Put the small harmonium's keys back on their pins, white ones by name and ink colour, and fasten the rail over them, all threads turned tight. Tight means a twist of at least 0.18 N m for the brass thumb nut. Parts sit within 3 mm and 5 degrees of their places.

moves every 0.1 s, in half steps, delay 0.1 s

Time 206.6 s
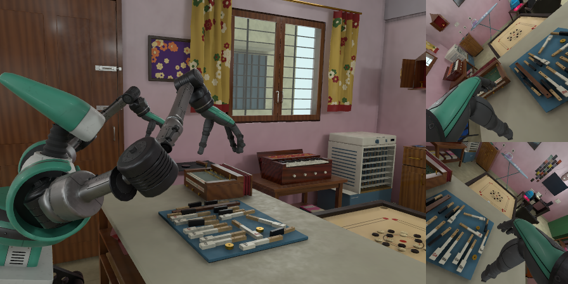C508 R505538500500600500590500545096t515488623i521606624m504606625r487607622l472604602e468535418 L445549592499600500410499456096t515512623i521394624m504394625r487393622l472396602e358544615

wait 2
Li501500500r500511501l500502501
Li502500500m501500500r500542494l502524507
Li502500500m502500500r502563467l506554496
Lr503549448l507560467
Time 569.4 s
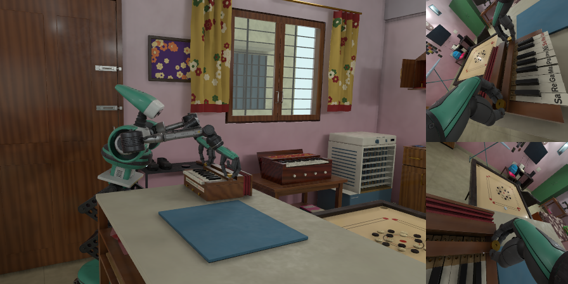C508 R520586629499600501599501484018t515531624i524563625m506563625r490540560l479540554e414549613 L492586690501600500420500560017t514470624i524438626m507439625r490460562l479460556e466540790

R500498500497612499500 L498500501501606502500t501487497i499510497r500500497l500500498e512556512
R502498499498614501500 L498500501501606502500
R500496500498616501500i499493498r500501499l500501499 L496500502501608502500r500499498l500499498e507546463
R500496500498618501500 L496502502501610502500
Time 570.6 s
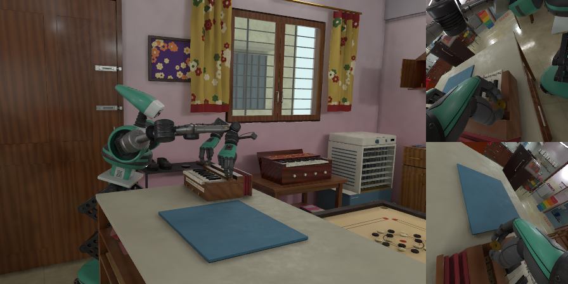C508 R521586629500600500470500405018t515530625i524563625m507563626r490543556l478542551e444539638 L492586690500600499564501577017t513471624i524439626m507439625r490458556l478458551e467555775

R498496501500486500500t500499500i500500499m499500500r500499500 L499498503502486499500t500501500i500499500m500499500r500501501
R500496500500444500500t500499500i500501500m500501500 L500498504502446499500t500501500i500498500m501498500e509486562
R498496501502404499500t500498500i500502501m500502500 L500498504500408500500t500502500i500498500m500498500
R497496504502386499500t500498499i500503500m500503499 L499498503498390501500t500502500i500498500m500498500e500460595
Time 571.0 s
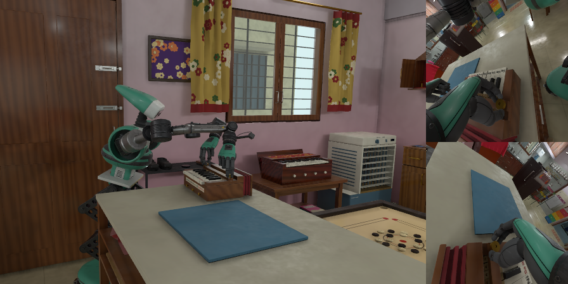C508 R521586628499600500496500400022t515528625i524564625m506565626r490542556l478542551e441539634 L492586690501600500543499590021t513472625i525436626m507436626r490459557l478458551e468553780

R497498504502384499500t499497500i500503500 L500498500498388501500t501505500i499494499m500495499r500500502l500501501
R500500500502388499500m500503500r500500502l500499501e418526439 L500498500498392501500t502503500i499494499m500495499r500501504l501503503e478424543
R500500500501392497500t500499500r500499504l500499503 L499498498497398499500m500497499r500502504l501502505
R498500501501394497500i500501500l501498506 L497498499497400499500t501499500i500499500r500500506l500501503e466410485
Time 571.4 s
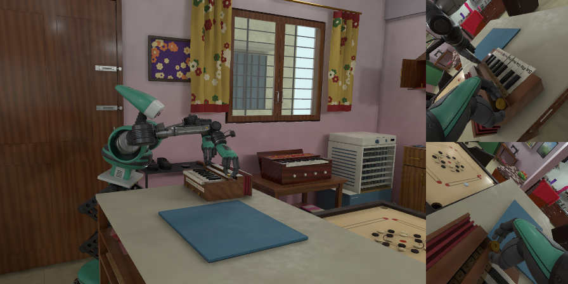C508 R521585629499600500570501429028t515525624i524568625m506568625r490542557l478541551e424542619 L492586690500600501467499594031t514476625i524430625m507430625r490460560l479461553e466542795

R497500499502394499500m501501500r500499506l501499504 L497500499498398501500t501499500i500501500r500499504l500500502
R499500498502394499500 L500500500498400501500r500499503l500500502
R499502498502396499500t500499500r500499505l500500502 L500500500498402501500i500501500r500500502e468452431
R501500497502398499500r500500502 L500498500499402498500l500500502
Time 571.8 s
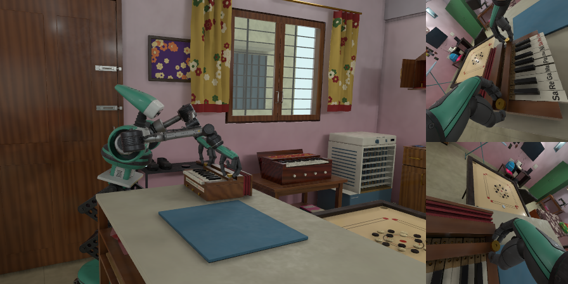C508 R520585629499600499600501507029t515525624i524568625m506569625r490540564l478540556e414550613 L492586690500600499409500542030t515475625i524430625m507430625r490460565l478461557e458524785

R501498497502398499500r500500502e532502511 L499498498500402500500e490508418
R500498500503396501500t500503500i499497500m500496500l501499502 L499500498500402500500t500495499i500503500m499503500l501500502e512552417
R502500499503392501500t500504500i499496500m500495500 L498504501499396503500t500494499i500504500m499504500e516578413
R503502501502400499500t500504500i500496500m500495500 L496504502501404502500t500495500i500504500m500504500
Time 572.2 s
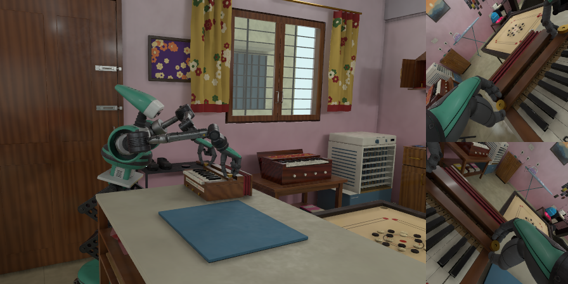C508 R520585628499600500575501566026t515526624i524567625m507567625r490540566l479539559e420550615 L492586690501600499402501481026t515473624i524432625m506432625r490460566l479461559e457526773

R501502502503438496500t500504500i500496500m500501500 L496504502501442502500t501501500i500504500m500504500
R498500501502492499500t500499500i500496500 L498502501501492502500i500505500m500504500
R498498501498554501500i500496500e449494467 L498500501501550502500i500505500m500504500
R498498501496596502500t500504499i500499499m500496499r500500499 L498498501503588501500i500505500m500504500
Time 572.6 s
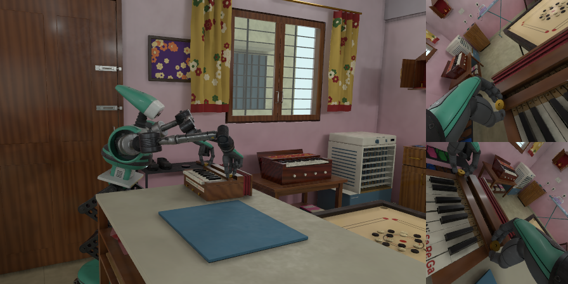C508 R521586628500600501553500585023t515527624i524563625m507567625r490540566l479539559e431551621 L492586690500600499411500455021t515474624i524438625m506437625r490460566l479461560e457534762

R498498501499608498500t501511498i499497499m500493499r500500497l500501498 L496498502502600499500i500505500m500499500e526496594
R501500502499604498500t501515496i499495498m499492497l501500497 L498500501500600500500t500495499i499502499m500501499
R501500502499602498500i499494498r500500497l501500497 L497500499501598502500t500490498i498505498m500503499r500500497l500500498e521518587
R501500502499602498500i499494498m499492497r500500497l501501498 L497500499501598502500t501486497i498508497m500506498
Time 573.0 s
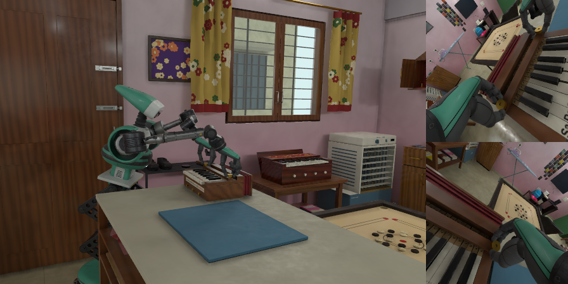C508 R520586629499600500597501526017t515531624i524562625m506565625r490540564l479539557e416550613 L492586691501600500403501524019t515473624i524438626m506439625r490460566l479461560e462533780

R500498500499604498500r500500497l501500498e503480505 L497500499501600502500i499509497r500500497l501500497
R500498500500608500500m500492498r500500497l500500498 L497502499501602502500t501488497i499511497m500506498r500500497
R502498499500612500500r500500497l500500498e547462529 L497502499499604503500r500500497l501500497e516558534
R502498499500612500500 L496500502499606503500r500500497
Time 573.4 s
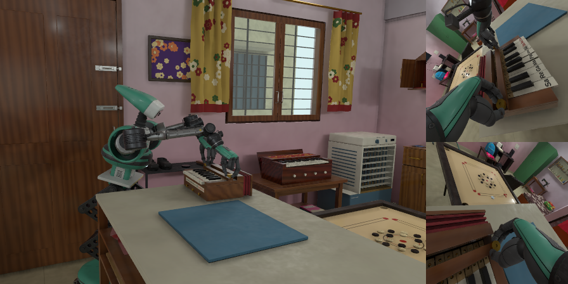C508 R521586629499600501588501452017t515531624i524562625m506565625r490540560l479539554e416546614 L492586690500600501443499582016t515470624i524438626m506440625r490460562l479461556e466541793

R499498498498614501500m500492497r500501498l500501498 L496500502498608501500r500500497l500500498
R499498498498616501500t500510497i499496499m500493497r500501498e583470565 L496502502501610502500t502489497i498511496r500499497l500500498
R499498498498618501500m500494498 L496502502501612502500
R497498499498618501500t500512497i499495499r500501499l500501499 L495502503501614502500m499507497r500499498l500499498e493518406
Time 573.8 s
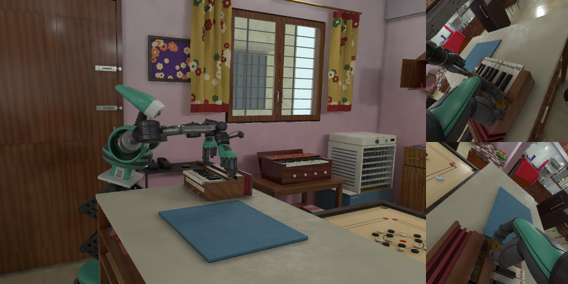C508 R521586628500600501524501403018t516530624i524561625m506564625r490541557l479540552e430539624 L492586690501600500516499599016t515470624i524437626m507439625r491460558l479461553e468554791

R498496501498596501500t500507499i499498500m500497499 L495502503499594503500t501494498i499506498m500504498r500500499l500500499e488492413
R496496502498550501500t500501500i500500499m500499500r500500501l500500501 L495500504501550502500t500499500i500501500m500501500r500501501l500500501
R496496502500492500500t500499500i500501500m500501500r500499501l500499501 L497498504501496502500t501500500i500499500m500499500e498486510
R496496502500436500500t500499500i500502500m500501500e451486452 L497498504501440502500t500501500i500498500m500498500r500500501e509484566
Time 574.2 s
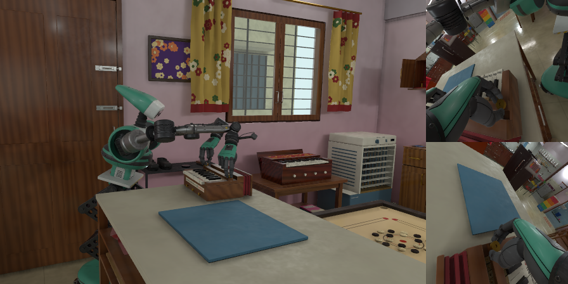C508 R521586628500600500471500404019t515529624i524562625m506565626r490541558l478541552e444539637 L492586690501600500562500578018t514471624i524437626m506439625r491460558l479460553e467554775

R496496502500398500500t500498500i500502500m500502500 L498498505500404500500t501502500i500498500m500498500
R497498504502384499500t500498500i500503500m500503500 L497498504498390501500t501502500i500497500m500498500
R498498501502384499500t500497500e412520426 L500498500498390501500t501504500i500494499m500495499r500500502l500500502e487436566
R498500501501388497500t500499500i500501500 L499500498496394502500t500502500i499495499m500495499l501501503
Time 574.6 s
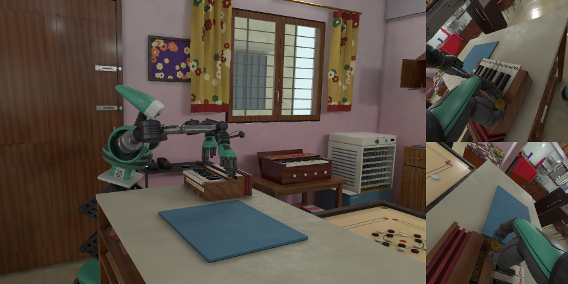C508 R521585629499600500540501408025t515527624i524566625m506567626r490540558l478540552e432539625 L492586690501600501501499600024t515474624i525433626m506434626r491460559l479460553e468549791

R499498503501390497500i500502500r500500501l501500501 L498498501498398501500i499498500m500496500r499499504
R498500501502390499500t500499500m500501500r500500504 L498500501498398501500m500499500r499500504l500501502e467416482
R500500500502392499500i500502500r500499504l501499505e452528474 L499498498497398499500i500501500m500501500r500500504l500500502
R499500498501394497500r500498503 L499498498497400499500r500500502
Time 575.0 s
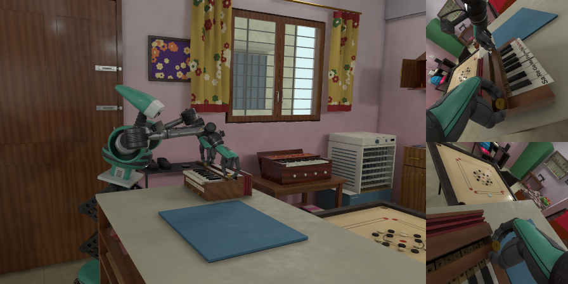C508 R520586629498600500593501464028t515525624i524568625m506569626r491540561l479540553e417546615 L492586691500600500433500574030t515475624i524430626m506430625r490460563l479462557e462532794

R499496498501396497500r500500502l500500503 L500498500498402501500r500500502l500500502
R499498498502398499500r500500502l500500502 L500500500500402500500
R502498499502398499500l500500502 L499500498500402500500e494516417
R501500497502396499500t500505500i500496500m500494499r499501503 L499500498501400502500t500496500i500505500m500504500l500499501e510554418
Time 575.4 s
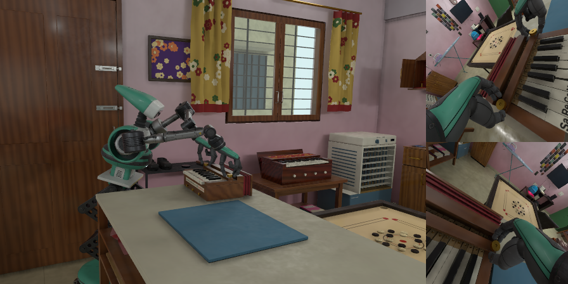C508 R520585629499600499593501537029t515525624i524569625m506569626r491539564l479539558e415549613 L492586690501600499401501513029t515475624i524431625m506431625r490460566l478462559e456522780

R502502499502390499500l500500501 L498502501499394503500e512576408
R503500501504406498500i500496500m500495500 L496504502501410502500i500505500m500504500
R501500502504448498500i500496500m500501500 L496504500501452502500t501501500i500505500m500504500
R498498501499504498500t499500500i500496500 L498500501501504502500i500505500m500504500
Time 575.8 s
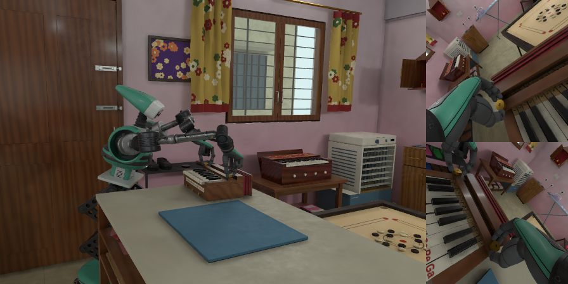C508 R521586629500600501547499588021t516528625i524564625m506564625r490540566l479539559e432550622 L492586690501600500414500449022t514474624i524437625m506436625r490460566l478461560e457534762

R498498501496564502500t499501500i499500500m500499500 L498500501501560502500i500505500m500504500
R498498501498600501500t500507498i499499499m500496499r500500499 L496500502501594502500i500506500m500499500e525486586
R498498501499610498500t502512497i499496499m500494498r500500497l500500497 L496500502500604500500t500497500i499502499m500501500
R498498501499608498500t502515496i499494498m500492497l501500497 L497500499500602500500t501491499i499505498m500503499r500500498l501500498
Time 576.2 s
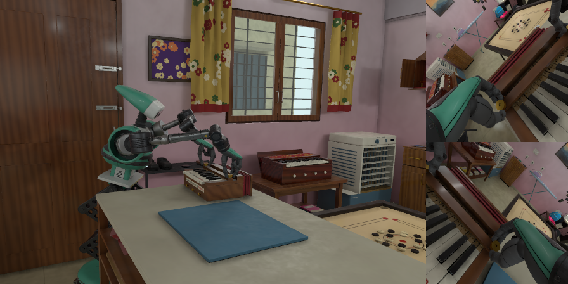C508 R520586629499600500583501556019t514529624i523563625m506564625r490540566l479539559e422550616 L492586690500600500400500493021t515475624i525439627m506438625r490460566l478461560e460533771

R501498502499604498500t502513496i499494498r500500497 L497500499500600500500t501486497i498508497m499506498r500500497e520520581
R501498502499604498500i499494498r500500497l501501498 L497500499500598500500t501487497i498509497r500500497l501500497
R501498502499606498500l501500498 L496500502500600500500t501486497i498511497m500506498r500500497
R500498500500610500500m499492497r500500497l500500498 L498500501501602502500r500500497l501500497
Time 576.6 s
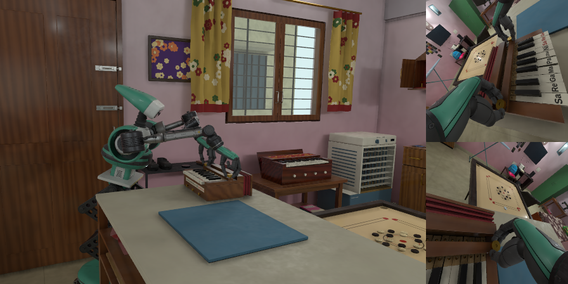C508 R521586629500600500599501483017t515531624i523562625m507564625r490540562l479540556e414549613 L492586690501600500420500561017t515471624i524438626m506440625r490460563l479461557e464536789

R500496500500612500500t503513497l500500498e550462532 L498500501501604502500i499513496r500500497
R500498500498612501500r500501497l500500498 L498500501501606502500i498513496m500507497r500500497l500500498
R500496500496614502500 L496500502501608502500t502488496r500499497l500500498
R500496500498616501500t501513496r500501498l500501498 L496500502501610502500e507550448
